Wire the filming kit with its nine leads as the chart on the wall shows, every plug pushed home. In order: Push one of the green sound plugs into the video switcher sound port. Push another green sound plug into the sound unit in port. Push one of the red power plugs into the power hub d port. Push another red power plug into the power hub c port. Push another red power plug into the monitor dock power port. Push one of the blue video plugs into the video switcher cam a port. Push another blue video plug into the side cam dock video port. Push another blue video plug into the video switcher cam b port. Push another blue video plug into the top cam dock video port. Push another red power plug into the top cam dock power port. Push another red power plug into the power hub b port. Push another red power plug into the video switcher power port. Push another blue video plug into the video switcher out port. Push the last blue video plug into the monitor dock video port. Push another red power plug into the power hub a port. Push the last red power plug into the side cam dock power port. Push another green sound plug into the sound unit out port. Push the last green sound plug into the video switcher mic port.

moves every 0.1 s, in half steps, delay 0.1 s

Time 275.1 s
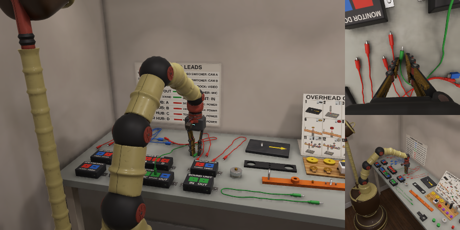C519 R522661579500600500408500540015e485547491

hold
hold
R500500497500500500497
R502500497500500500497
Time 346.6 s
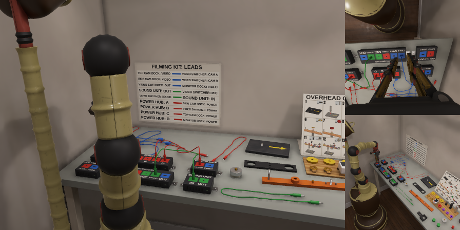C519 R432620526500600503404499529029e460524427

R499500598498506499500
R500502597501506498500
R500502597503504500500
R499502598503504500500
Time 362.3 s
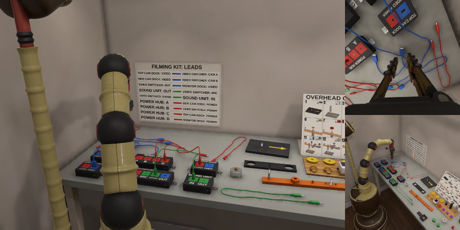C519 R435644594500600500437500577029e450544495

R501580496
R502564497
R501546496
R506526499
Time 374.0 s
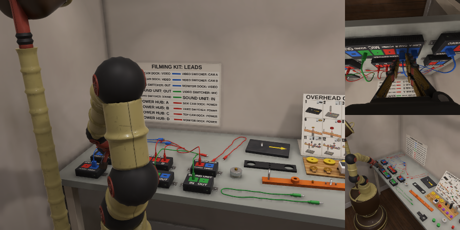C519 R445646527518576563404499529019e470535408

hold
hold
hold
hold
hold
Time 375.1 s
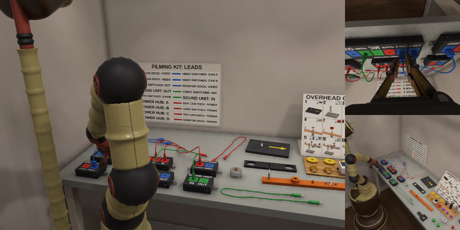C519 R445646527517578560404499529019e470534407

R507482513
R509490527
R507496523
hold
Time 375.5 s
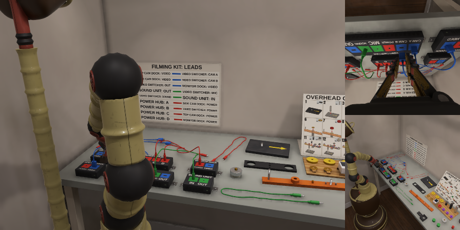C519 R446643531518579559404500529019e467532410

hold
hold
hold
hold
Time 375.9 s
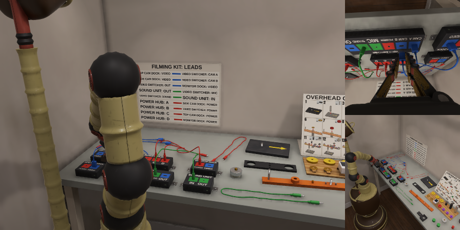C519 R446643531518578560404500529019e468532409

hold
hold
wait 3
R498500486493500502500
R496504476486500504500
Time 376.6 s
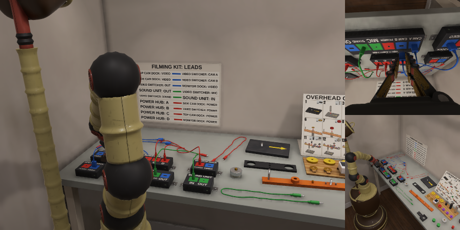C519 R446643531518578559404500529019e468532409

R498506480488500503500
R500506490
R501506496
R501506498
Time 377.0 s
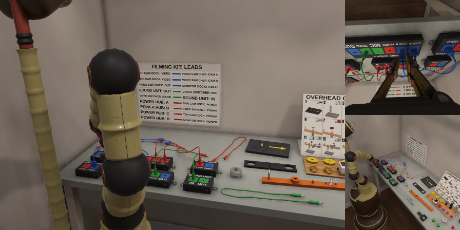C519 R446645528516583554404500529019e467531410

R501508498
R500512497
R501514496
R501518496499500502500
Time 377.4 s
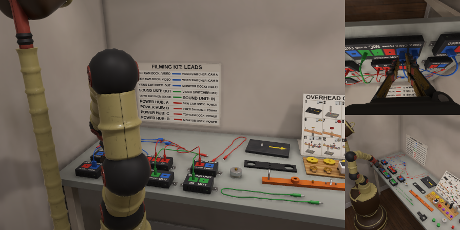C519 R445647528516583554404500529019e467531412

R501522496
R499524494
R499518492
R499520492
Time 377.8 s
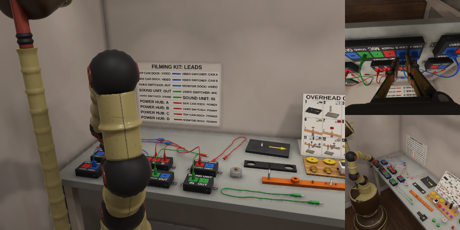C519 R446648528516582555404499529019e467532412

hold
hold
R499508494
R501498496494500501510
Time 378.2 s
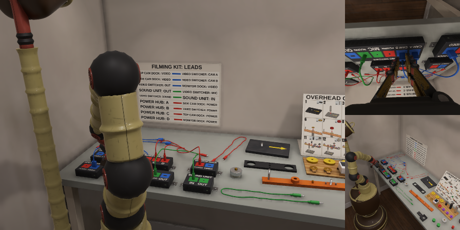C519 R446648528516581556404499529019e467532411

R500496497
hold
R501496496
hold
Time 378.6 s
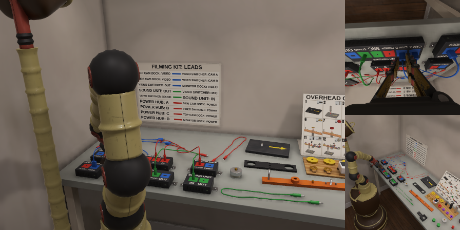C519 R445648528516583554404500529027e467531412

hold
R499496494497500500500
R494486472490500503500
R490474451483500505500
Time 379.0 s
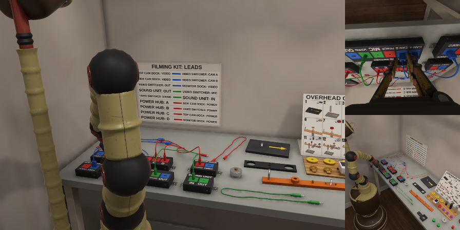C519 R445648527516584552404500529029e466531412

R490454451474500507500
R492440465467500510500
R492432481463500512500
R497430488463500512500
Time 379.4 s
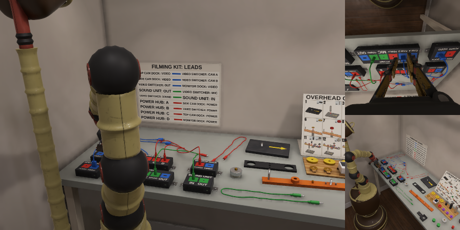C519 R443638518510593535404500529029e468529406

R499428492464500510500
R501428498464500510500
R510438523467496510500
R522450550472490506500
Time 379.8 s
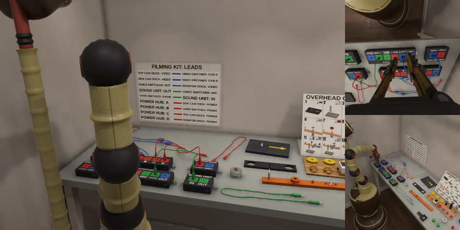C519 R443623518502599510404499528029e463526411

R531474573483488502500
R534494586494486501500
R538504588500486500500
R538504588501486498500
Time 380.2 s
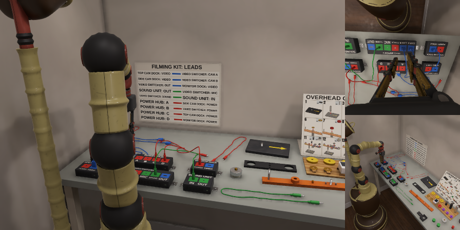C519 R449620536499600500402499518029e458523436

R536504590501486498500
R535504591501484498500
R537504592504484498500
R538504591504486498500
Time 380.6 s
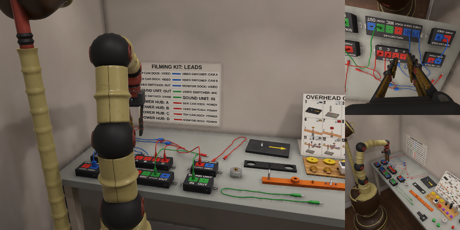C519 R456621556499600499400499507029e458526455

R536512587503486500500
R534522583501484498500
R530542569501484498500
R524554554504486498500
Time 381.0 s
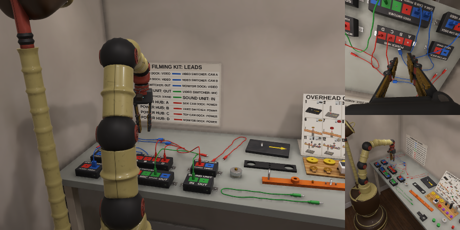C519 R463626573499600499400499496029e460531472

R516550535504490498500
R510536520503492500500
R505518509
hold
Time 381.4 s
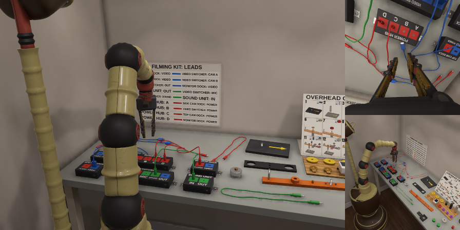C519 R465635579499600500401499490029e461534479

hold
R502496497501500498500
hold
hold
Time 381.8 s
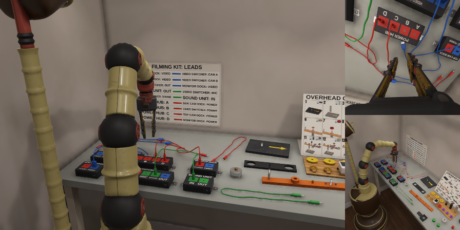C519 R465635579500600500401500490029e461534479

R496520489500498500497
R490546480500494500500
R491568483
R498576493
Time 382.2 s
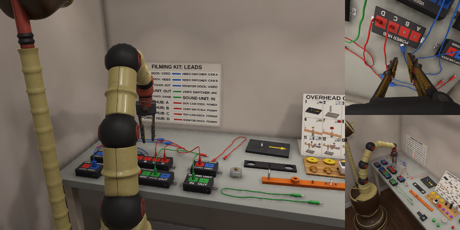C519 R464644577500600500401500487027e461535480

R502576497
R502568497
R501548496
R499532494
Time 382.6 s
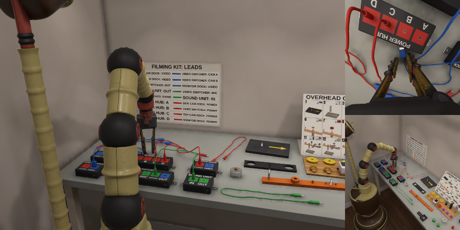C519 R464659577500600499401500487026e461539485

R500514497
hold
R501498498
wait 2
R501500496
R501502496500500500490
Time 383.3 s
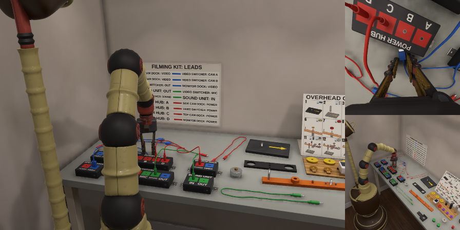C519 R464661577500600500401500487026e461539486

R502502494500500500490
R502502494500500500490
hold
R501502496
R501502496500500500492
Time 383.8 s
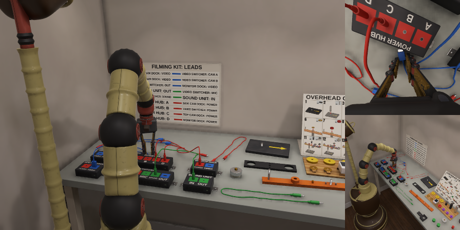C519 R464661576500600500401500487021e461539486

hold
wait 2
R501502498500500500504
hold
hold
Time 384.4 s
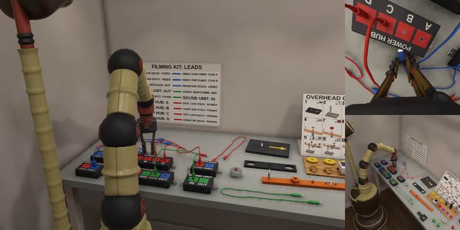C519 R464661576500600500401500488020e461539486

hold
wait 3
R501470496503500500500
R501438496504502501500
R501406496512508501500
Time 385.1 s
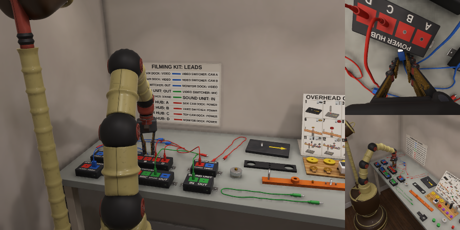C519 R464658576500600501401500488020e461537482

R501396496514512501500
R490394500519516502500
R473404505522518502500
R443432514523518500500
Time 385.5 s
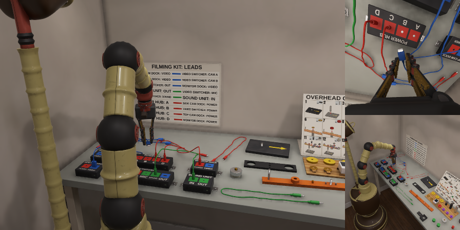C519 R463640576499599511400500496020e460532471

R419460522523518500500
R403484526521516499500
R402492527521514499500
R401496526521514499500
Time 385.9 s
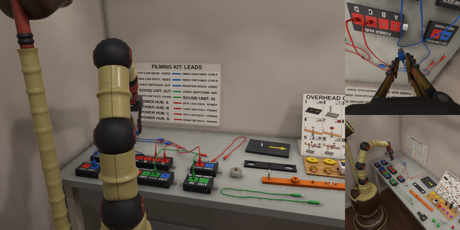C519 R445630581504596528401501510020e454529464

R402496524520514500500
R399498525520514500500
R402502524520514498500
R411524522518512496500
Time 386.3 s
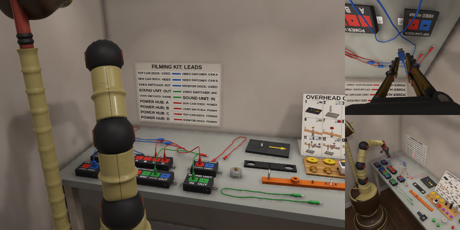C519 R427630587508592539402500520020e449530465

R427548519514510498500
R456574511510506500500
R483584502
R501576496502500501500
